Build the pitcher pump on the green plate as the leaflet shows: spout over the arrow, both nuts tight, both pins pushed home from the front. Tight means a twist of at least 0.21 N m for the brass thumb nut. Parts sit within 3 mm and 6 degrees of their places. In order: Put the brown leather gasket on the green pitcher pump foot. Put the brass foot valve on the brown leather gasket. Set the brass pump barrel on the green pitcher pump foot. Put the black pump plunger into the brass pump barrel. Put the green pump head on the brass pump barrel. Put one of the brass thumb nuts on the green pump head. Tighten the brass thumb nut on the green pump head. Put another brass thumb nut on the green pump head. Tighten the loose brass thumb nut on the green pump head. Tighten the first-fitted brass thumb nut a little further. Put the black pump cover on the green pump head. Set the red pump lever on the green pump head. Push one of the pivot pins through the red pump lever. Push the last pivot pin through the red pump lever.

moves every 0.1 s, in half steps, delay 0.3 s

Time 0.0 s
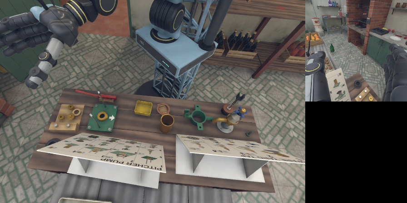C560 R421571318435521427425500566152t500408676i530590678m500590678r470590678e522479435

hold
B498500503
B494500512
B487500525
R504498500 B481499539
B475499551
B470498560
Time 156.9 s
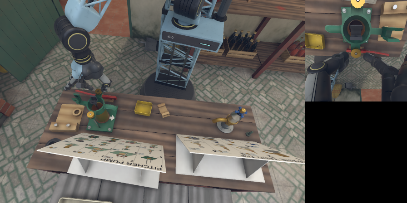C560 R444644351499600500401499511036t500469676i530624657m500528678r470623659e517503406

R500520500t500505500m500496500
R500514500t500505500
Rt500505500m500496500
Rt500505500m500496500
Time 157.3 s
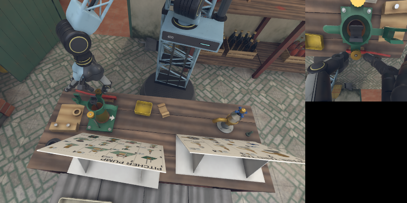C560 R444648351499600500401499510035t500470676i530624657m500528678r470622659e515505404

Rt500499500m500496500
Rt500501500m500499500
Rt500511496i500498501m500485495r500501499
Rt500522491i500495504m500471487r500497502
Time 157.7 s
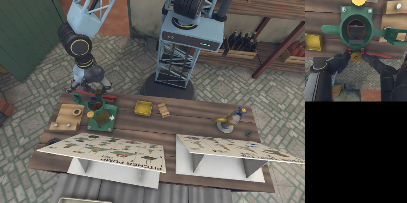C560 R444650351499600500401499510027t500473676i530624657m500523678r470622659e515505404

R500500500500506500500t500528487i500492507m500462480r500494505
R500500500500516500500t500527488i500493505r500493506
R500500500500530500500i500494504m500462481r500494504
R499498502500540500500i500495503r500495503
R499498502500550500500i500492505r500495503
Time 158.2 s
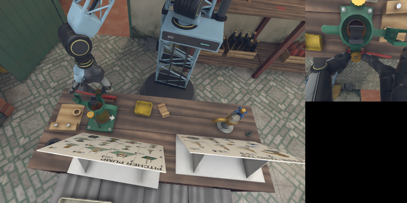C560 R444650351499600500401499513022t500476675i530615665m500521677r470615665e515505403

R499500502498554499500i500492505r500493504
R500500500498552499500i500492505r500492504
R500498500500548500500
R500498500500536500500i500496502r500494503
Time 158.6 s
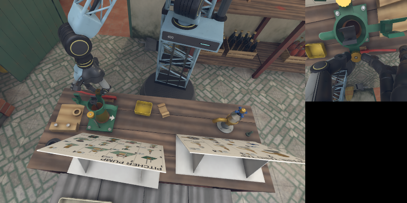C560 R444650351499600500409499540022t500476675i530607670m500521677r470608670e518506401

R500498500500524500500t500521492i500498501m500471487r500496502
R499498502500514500500t500507498i500501500m500489497r500500501
Rt500499500i500502499m500500501r500503498
Rm500501500r500503498
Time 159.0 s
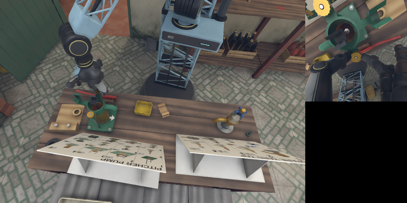C560 R444650351499600500424500565022t500476675i530600674m500522677r470600674e520507398

R500500500t500500499
Rt500500499m500500499
Rt500498499m500502499
Rt500497500m500503500
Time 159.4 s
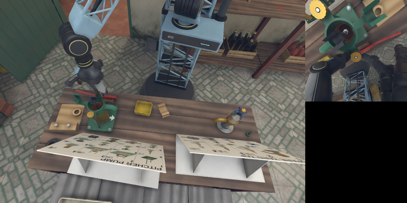C560 R444650352499600500427499568027t500473676i530602674m500524678r470602673e520507398

Rt500497500m500503500
Ri500506497r500505497
R500500500500496500500i500509495r500508495
R500500500500482500500m500501500
R500500500500462500500i500505496r500509495
R500500500500438500500i500509493m500501500r500510494
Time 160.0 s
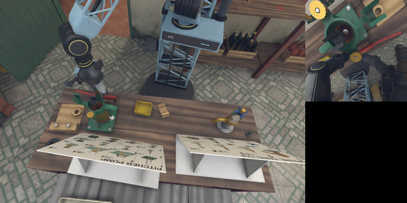C560 R444650352499600500427499568033t500470675i530606671m500527677r470604671e520507398

R500500500500422500500t500500501i500514488m500499501r500514490
R500500500500428500500t500503501m500496501
R500500500500446500500
R500500500500472500500t500505500m500494500
